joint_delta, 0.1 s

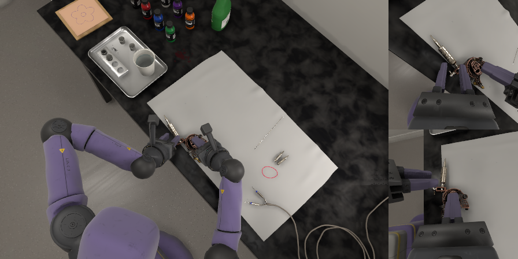R joints 63 -9 -44 58 -111 64 -48, 440 185 55, 5 82 -58, 100 -6 0, 0. L joints 88 72 -102 136 22 -79 -66, 391 243 49, 70 25 -67, 51 -83 22, 24. Torso joints 232. Camera 222 -39 1034, 23 25 -94, 75 -67 1

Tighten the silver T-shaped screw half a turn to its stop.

R510490499478506502484501 L486536481520430559446500
